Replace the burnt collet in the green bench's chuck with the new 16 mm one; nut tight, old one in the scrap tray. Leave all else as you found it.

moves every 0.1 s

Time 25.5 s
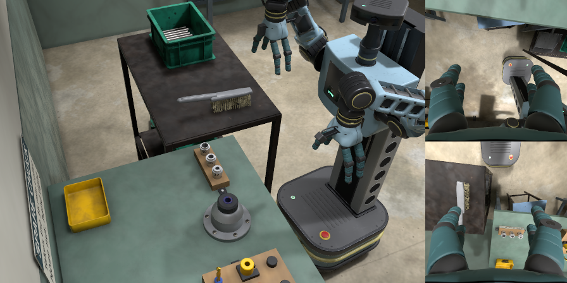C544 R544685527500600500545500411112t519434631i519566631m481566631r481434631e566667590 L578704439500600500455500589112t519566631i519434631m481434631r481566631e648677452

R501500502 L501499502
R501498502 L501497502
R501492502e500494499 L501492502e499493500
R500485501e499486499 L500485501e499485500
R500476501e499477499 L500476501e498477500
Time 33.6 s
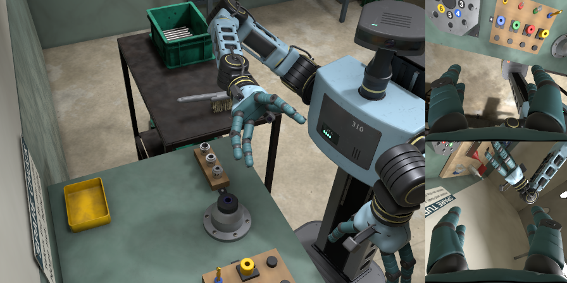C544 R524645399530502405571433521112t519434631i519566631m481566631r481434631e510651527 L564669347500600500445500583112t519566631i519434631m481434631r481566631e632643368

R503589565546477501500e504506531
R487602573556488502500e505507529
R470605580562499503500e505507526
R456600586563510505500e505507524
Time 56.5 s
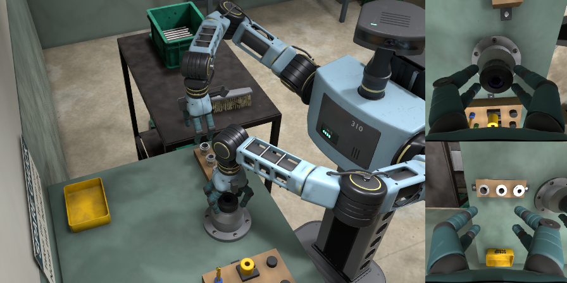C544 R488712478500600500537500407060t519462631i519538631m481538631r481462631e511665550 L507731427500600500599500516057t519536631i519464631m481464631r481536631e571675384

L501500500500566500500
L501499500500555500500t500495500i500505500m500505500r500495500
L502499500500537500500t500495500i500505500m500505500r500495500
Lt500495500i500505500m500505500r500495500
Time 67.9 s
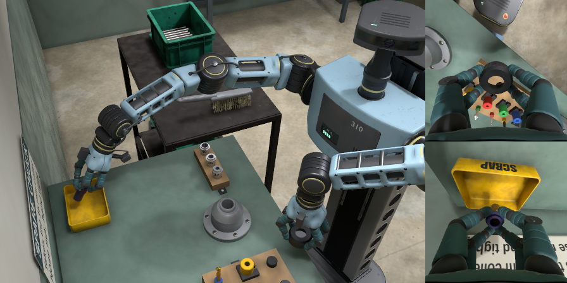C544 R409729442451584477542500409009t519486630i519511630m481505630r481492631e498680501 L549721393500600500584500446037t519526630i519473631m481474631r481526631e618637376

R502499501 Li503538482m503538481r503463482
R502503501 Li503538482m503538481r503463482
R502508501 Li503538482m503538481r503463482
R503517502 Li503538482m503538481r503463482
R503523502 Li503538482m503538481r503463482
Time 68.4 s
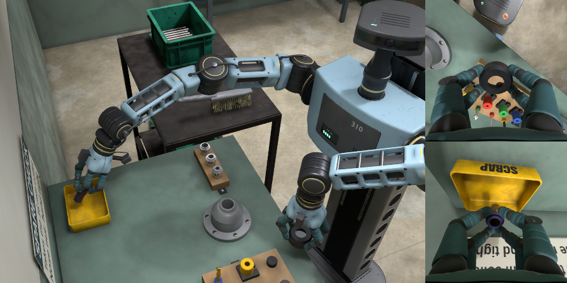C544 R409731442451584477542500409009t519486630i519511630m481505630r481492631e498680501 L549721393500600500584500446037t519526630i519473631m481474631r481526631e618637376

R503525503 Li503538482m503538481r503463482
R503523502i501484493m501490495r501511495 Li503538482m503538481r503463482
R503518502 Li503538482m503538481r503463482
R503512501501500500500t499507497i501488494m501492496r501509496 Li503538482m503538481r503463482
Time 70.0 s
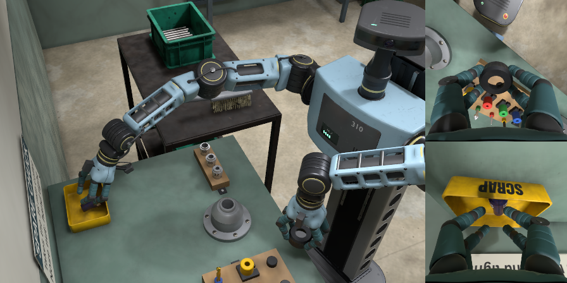C544 R410741443451584477542500409025t518477630i519518629m481518629r481483630e497684502 L549721393500600500584500446037t519526630i519473631m481474631r481526631e618637376

Rt500500501i500505502m500505502r500494502 Li503538482m503538481r503463482
Rr500492502 Li503538482m503538481r503463482
Li503538482m503538481r503463482
Li503538482m503538481r503463482
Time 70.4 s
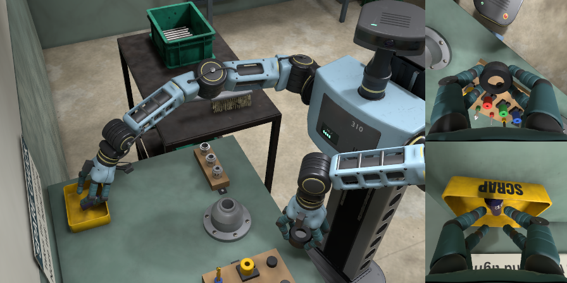C544 R410741442451584477543500409028t518477631i519521631m481521631r481479631e497684502 L549721393500600500584500446037t519526630i519473631m481474631r481526631e618637376

Ri500502500m500502500 Li503538482m503538481r503463482
Li503538482m503538481r503463482
R502499501 Li503538482m503538481r503463482
Li503538482m503538481r503463482
Li503538482m503538481r503463482
Li503538482m503538481r503463482
R502499501 Li503538482m503538481r503463482
Li503538482m503538481r503463482
Li503538482m503538481r503463482
R502496501 Li503538482m503538481r503463482
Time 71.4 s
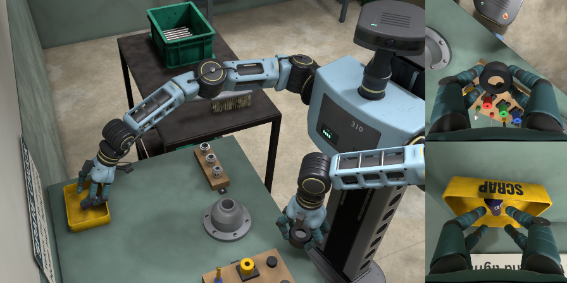C544 R410741443451584477542500409031t518477631i519523631m481523631r481477631e497684502 L549721393500600500584500446037t519526630i519473631m481474631r481526631e618637376

R502490501 Li503538482m503538481r503463482
R504480502 Li503538482m503538481r503463482
R507467503 Li503538482m503538481r503463482
R515458506501500498500t500503499i500496499m500496499r500503499 Li503538482m503538481r503463482
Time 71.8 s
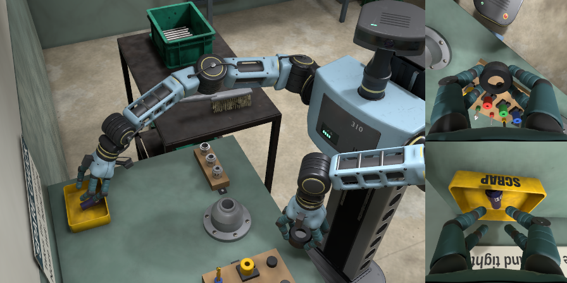C544 R411735443451584477542500409030t518477631i519523631m481523631r481478631e497682503 L549721393500600500584500446037t519526630i519473631m481474631r481526631e618637376

R527456511502500496500t500506499i500491498m500491498r500509498e503467523 Li503538482m503538481r503463482
R541462517503501493500t500502499i500497499m500497499r500503499e505465534 Li503538482m503538481r503463482
R554474522503501491500t500499501i500502501m500502501r500498501e507466543 Li503538482m503538481r503463482
R562485526504501489500t500498501i500504501m500504501r500496501e508475546 Li503538482m503538481r503463482
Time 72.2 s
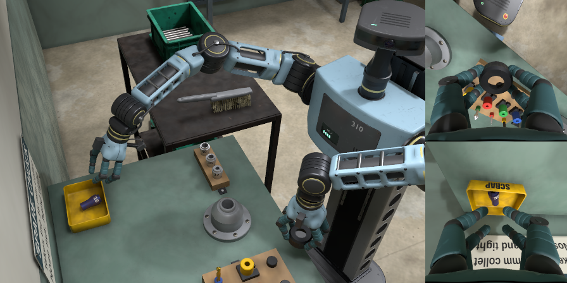C544 R423724448456587480542500409025t518479631i519520630m481520630r481481630e499671514 L549721393500600500584500446037t519526630i519473631m481474631r481526631e618637376

R566494528505501488500r500497501e507487546 Li503538482m503538481r503463482
R567497528506501488500e507494543 Li503538482m503538481r503463482
R567498528506501488500 Li503538482m503538481r503463482
R567499527506501488500 Li503538482m503538481r503463482
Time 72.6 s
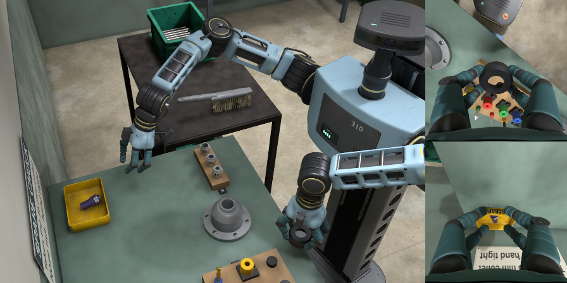C544 R444723456466593485541500409027t518479631i519521631m481521631r481479631e502667529 L549721393500600500584500446037t519526630i519473631m481474631r481526631e618637375

R568499527505501487500 Li503538482m503538481r503463482
R568500527505501487500 Li503538482m503538481r503463482
R568499528506501487500 Li503538482m503538480r503463482
R567500528506501487500e511501527 Li503538482m503538480r503463482
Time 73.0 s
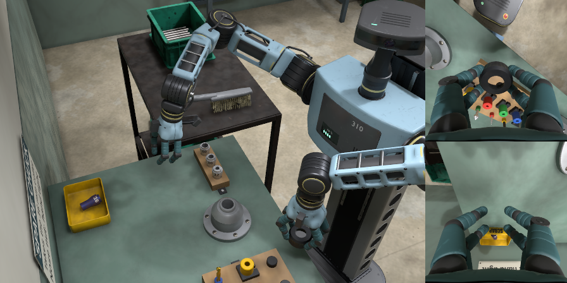C544 R465723465478597490539499408027t518479631i519521631m481521631r481479631e505667540 L549721393500600500584500446037t519526630i519473631m481474631r481526631e618637375

R567499527506501487500 Li503538482m503538481r503463482
R564501526506501487500 Li503538482m503538481r503463482
R559504524506501488500 Li503538482m503538480r503463482
R551508521506501488500 Li503538482m503538480r503463482
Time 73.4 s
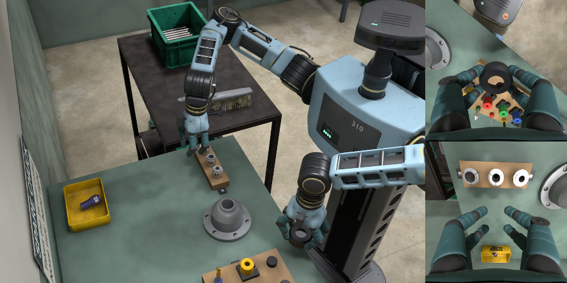C544 R485723473490599495538499408027t518479631i519521631m481521631r481479631e509669549 L549721393500600500584500446037t519526630i519473631m481474631r481526631e618637375

R543513518506501489500 Li503538482m503538480r503463482
R533514514504501491500 Li503538482m503538480r503463482
R524513510503501494500 Li503538482m503538480r503463482
R515509506 Li503538482m503538480r503463482
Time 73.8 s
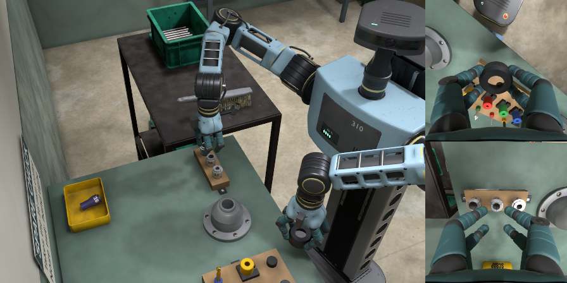C544 R496728477499600500537500407027t518479631i519521631m481521631r481479631e510671552 L549721393500600500584500446037t519526630i519473631m481474631r481526631e618637375

R509505503 Li503538482m503538480r503463482
Li503538482m503538480r503463482
Li503538482m503538480r503463482
Li503538482m503538480r503463482
R501499500 Li503538482m503538480r503463482
Li503538482m503538480r503463482
Li503538482m503538480r503463482
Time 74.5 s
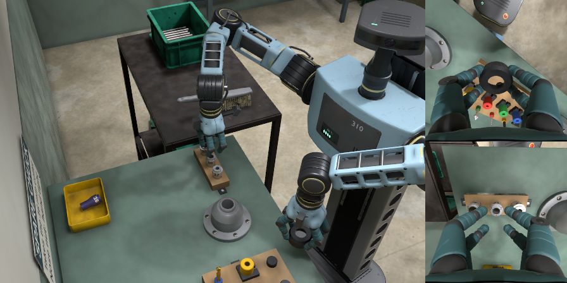C544 R497728477500600500537500407027t518479631i519521631m481521631r481479631e510672552 L549721393500600500584500446037t519526630i519473631m481474631r481526631e618637375

Li503538482m503538480r503463482
R500499500 Li503538482m503538480r503463482
Li503538482m503538480r503463482
Li503538482m503538480r503463482
R501500500 Li503538482m503538480r503463482
Li503538482m503538480r503463482
Li503538482m503538480r503463482
Li503538482m503538480r503463482
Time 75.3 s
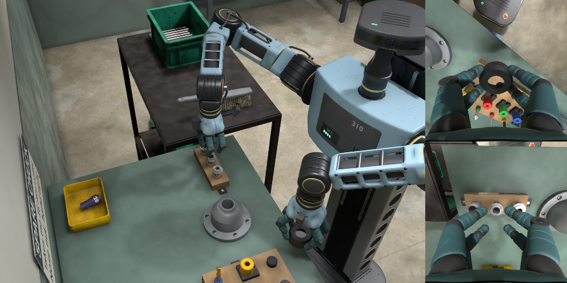C544 R497729477500600500537500407027t518479631i519521631m481521631r481479631e510672552 L549721393500600500584500446037t519526630i519473631m481474631r481526631e618637375

R501503500 Li503538482m503538480r503463482
R501508500 Li503538482m503538480r503463482
R501517500 Li503538482m503538480r503463482
R501524500 Li503538482m503538480r503463482
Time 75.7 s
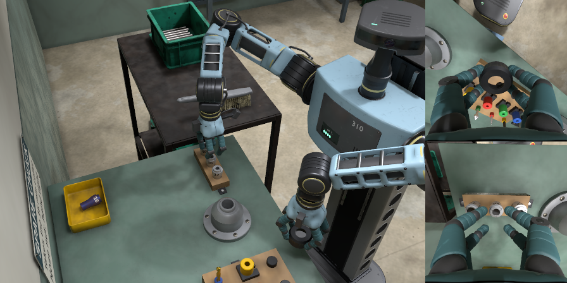C544 R497732477500600500537500407027t518479631i519521631m481521631r481479631e510673552 L549721393500600500584500446037t519526630i519473631m481474631r481526631e618637375

R501526500 Li503538482m503538480r503463482
R501524500t500506500i500496500m500496500r500505500 Li503538482m503538480r503463482
R502518500 Li503538482m503538480r503463482
R502513500t500506500i500496500m500496500 Li503538482m503538480r503463482
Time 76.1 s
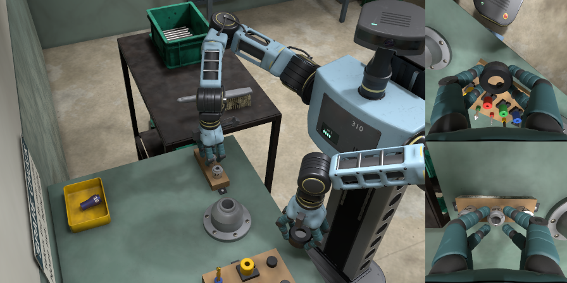C544 R497739477500600500537500407019t518483631i519518631m481518631r481482631e509675552 L549721393500600500584500446037t519526630i519473631m481474631r481526631e618637375

Rt500506500i500496500m500496500r500505500 Li503538482m503538480r503463482
R501503500t500506500i500496500m500496500r500505500 Li503538482m503538480r503463482
Rt500501499i500496500m500496500 Li503538482m503538480r503463482
Ri500496500m500496500r500505500 Li503538482m503538480r503463482
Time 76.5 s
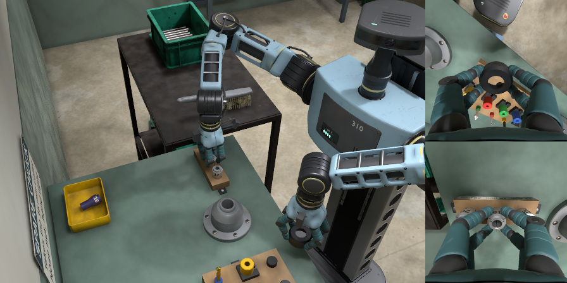C544 R497741477500600500537500407011t518487631i519515631m481515631r481487631e508675552 L549721393500600500584500446037t519526630i519473631m481474631r481526631e618637375

Rt500498500i500496500m500496500r500505500 Li503538482m503538480r503463482
Rt500503499i500498499m500498499r500503499 Li503538482m503538480r503463482
Rt500508498i500492497m500492497r500508496 Li503538482m503538480r503463482
Rt500511496i500486494m500486494r500514493 Li503538482m503538480r503463482
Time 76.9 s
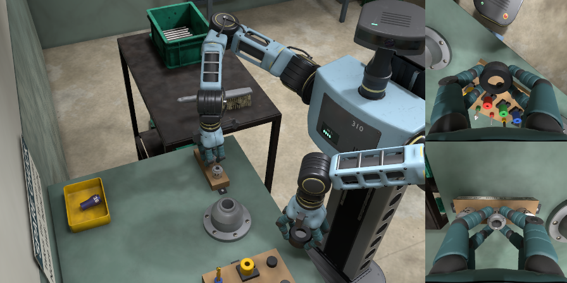C544 R497741477500600500537500407008t519489630i519513631m481513631r481489631e508675552 L549721393500600500584500446037t519526630i519473631m481474631r481526631e618637375

R501496500t500510496i500485493m500485493r500515493 Li503538482m503538480r503463482
R501491500i500485493m500485493 Li503538482m503538480r503463482
R502481500i500488494m500488494 Li503538482m503538480r503463482
R502470501 Li503538482m503538480r503463482
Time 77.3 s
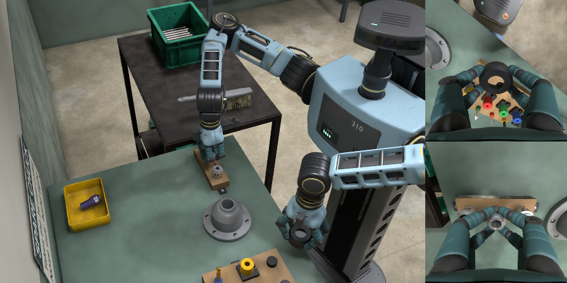C544 R497738477500600500537500407003t519491630i519510630m481510629r481491630e509675552 L549721393500600500584500446037t519526630i519473631m481474631r481526631e618637375

R502459501500499500500 Li503538482m503538480r503463482
R501452500 Li503538482m503538480r503463482
R502452495500496500500 Li503538482m503538480r503463482
R504458488500492500500 Li503538482m503538480r503463482
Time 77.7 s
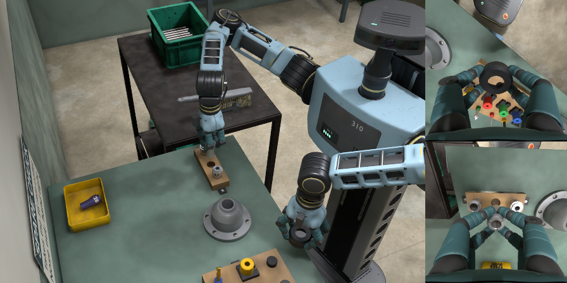C544 R497723476500600500539500408003t519491629i519510630m481510629r481491630e510672552 L549721393500600500584500446037t519526630i519473631m481474631r481526631e618637375

R507469475500488500500 Li503538482m503538480r503463482
R511481460500485500500 Li503538482m503538480r503463482
R514490446500484500500 Li503538482m503538480r503463482
R516496437500483500500 Li503538482m503538480r503463482
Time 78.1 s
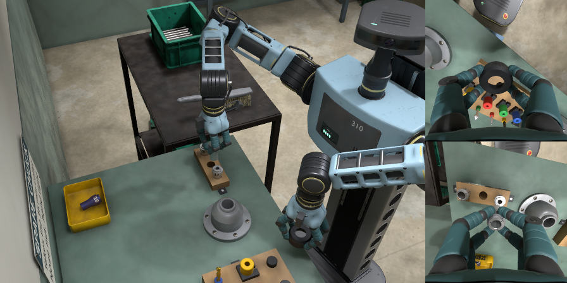C544 R499717464500600500553500415003t519491629i519510630m481510629r481491630e507665542 L549721393500600500584500446037t519526630i519473631m481474631r481526631e618637376

R517498433500482500500e491478435 Li503538482m503538480r503463482
R518499433499482500500 Li503538482m503538480r503463482
R517499437499482500500 Li503538482m503538480r503463482
R516500442498482500500 Li503538482m503538480r503463482
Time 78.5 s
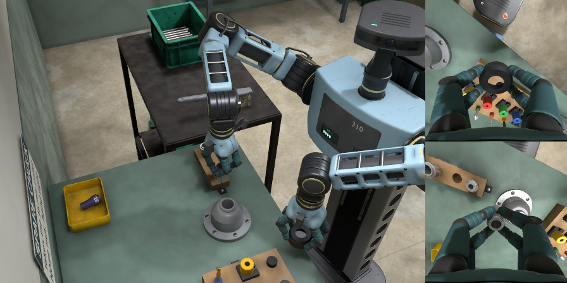C544 R504717443500600501569501427003t519491629i519510630m481510629r481491630e504659521 L549721393500600500584500446037t519526630i519473631m481474631r481526631e618637376

R513500451499482500500 Li503538482m503538480r503463482
R511500460499483501500 Li503538482m503538480r503463482
R508500470499485501500 Li503538482m503538480r503463482
R506499479499489501500 Li503538482m503538480r503463482
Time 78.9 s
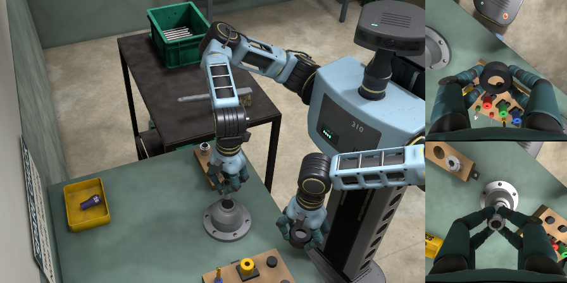C544 R507717429500600501581501441003t519491629i519510630m481510629r481491630e504658507 L549721393500600500584500446037t519526630i519473631m481474631r481526631e618637376

R504499488499493500500 Li503538482m503538480r503463482
R502499494499496500500 Li503538482m503538480r503463482
Li503538482m503538480r503463482
Li503538482m503538480r503463482
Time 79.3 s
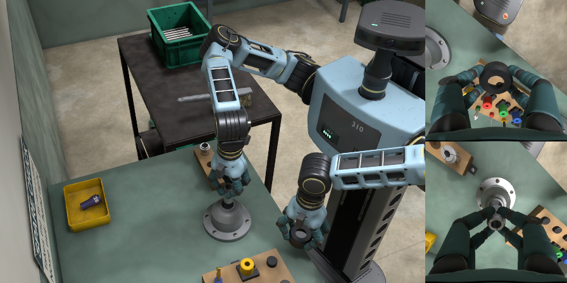C544 R507717427500600500584500445003t519491629i519510630m481510629r481491630e505659503 L549721393500600500584500446037t519526630i519473631m481474631r481526631e618637376

R501499501 Li503538482m503538480r503463482
Li503538482m503538480r503463482
Li503538482m503538480r503463482
Li503538482m503538480r503463482
R501499502 Li503538482m503538480r503463482
Li503538482m503538480r503463482
Li503538482m503538480r503463482
Li503538482m503538480r503463482
Li503538482m503538480r503463482
Li503538482m503538480r503463482
Li503538482m503538480r503463482
R500500501 Li503538482m503538480r503463482
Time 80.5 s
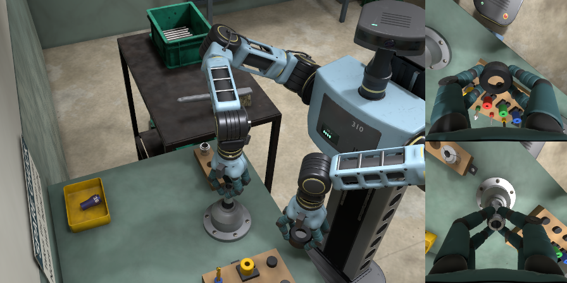C544 R508717427500600500584500445003t519491629i519510630m481510629r481491630e505659504 L549721393500600500584500446037t519526630i519473631m481474631r481526631e618637376

R500502501 Li503538482m503538480r503463482
R500506501 Li503538482m503538480r503463482
R500513501 Li503538482m503538480r503463482
R501520501 Li503538482m503538480r503463482
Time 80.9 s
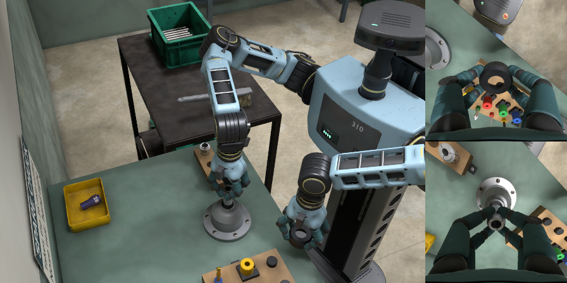C544 R507719427500600500584500445003t519491629i519510630m481510629r481491630e504660504 L549721393500600500584500446037t519526630i519473631m481474631r481526631e618637376

R501524501 Li503538482m503538480r503463482
R501525501 Li503538482m503538480r503463482
R501522501 Li503538482m503538480r503463482
R501518501499500500500 Li503538482m503538480r503463482
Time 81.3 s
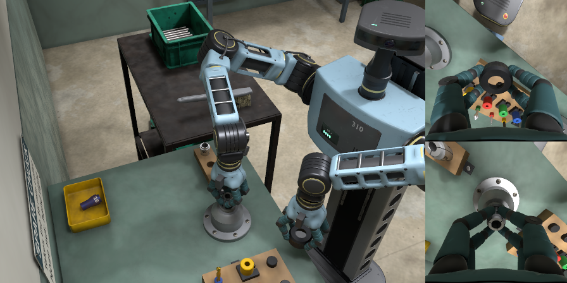C544 R507728427500600500584500445003t519491629i519510630m481510629r481491630e503662503 L549721393500600500584500446037t519526630i519473631m481474631r481526631e618637376

R501513501 Li503538482m503538480r503463482
R501509501i500489495m500489495r500512494 Li503538482m503538480r503463482
Rt499502498i500494497m500494497r500507496 Li503538482m503538480r503463482
Rt499494501i500504500m500504500r500496500 Li503538482m503538480r503463482
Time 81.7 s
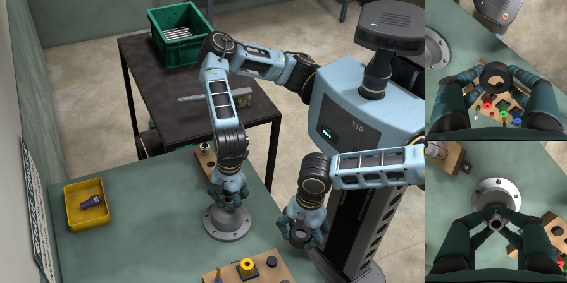C544 R507731427500600500584500445004t519491629i519511630m481510629r481490630e502664503 L549721393500600500584500446037t519526630i519473631m481474631r481526631e618637376

Rt499488501i500510501m500511501r500489501 Li503538482m503538480r503463482
Rt500488502i500511502m500511502r500488502 Li503538482m503538480r503463482
R500500501t500489501i500511501m500510501r500488501 Li503538482m503538480r503463482
Rt500495501i500505501m500504501r500494501 Li503538482m503538480r503463482
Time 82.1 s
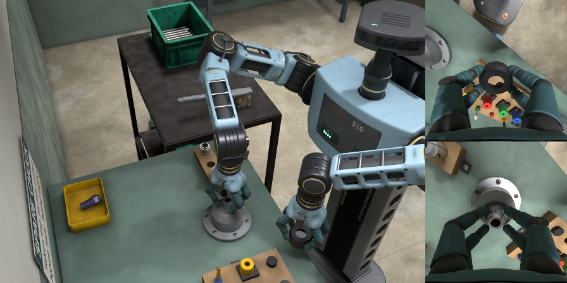C544 R507731427500600499584500445028t519477631i519522631m481521631r481478631e502664503 L549721393500600500584500446037t519526630i519473631m481474631r481526631e618637375

Rt500499500i500501500r500498500 Li503538482m503538480r503463482
Rt500501500r500501500 Li503538482m503538480r503463482
Rt500502500 Li503538482m503538480r503463482
Li503538482m503538480r503463482
Li503538482m503538480r503463482
Li503538482m503538480r503463482
Li503538482m503538480r503463482
Li503538482m503538480r503463482
R501496501 Li503538482m503538480r503463482
R501491501 Li503538482m503538480r503463482
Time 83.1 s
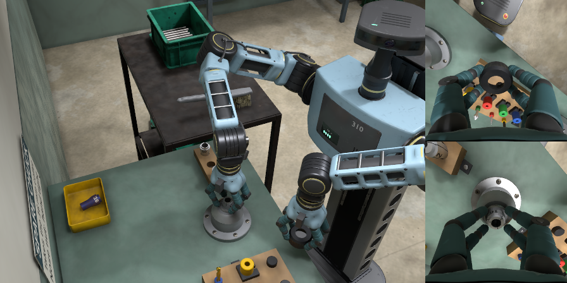C544 R507731427500600500584500445027t519479631i519522631m481522631r481478631e502664503 L549721393500600500584500446037t519526630i519473631m481474631r481526631e618637375

R500481502 Li503538482m503538480r503463482
R500470504500501500500 Li503538482m503538480r503463482e499504496
R496460512500502500500 L498498504i503538482m503538480r503463482e495506494
R492456525500504500500 L491498509i503538482m502538480r503463482e488507495
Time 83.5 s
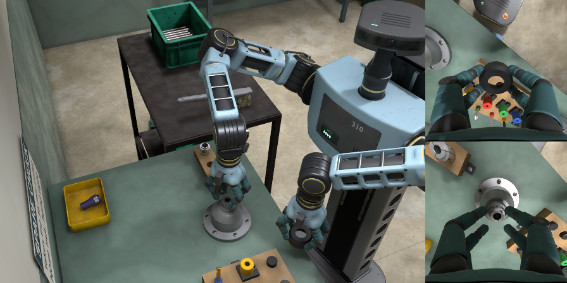C544 R507723428500600499583500445027t519479631i519522631m481522631r481478631e503661505 L549721393500600500584500446037t519526630i519473631m481474631r481526631e618638375

R486461539500506500500 L480499518500498500500i503538482m502538480r503463482
R481471552500509500500e501493548 L466499529500497500500i503538482m502538480r503463482
R477482559501510500500e501500555 L454499538500495500500i503538482m502538480r503463482
R476491563501511499500e502506557 L447499544500495500500i503538482m502538480r503463482e445499538
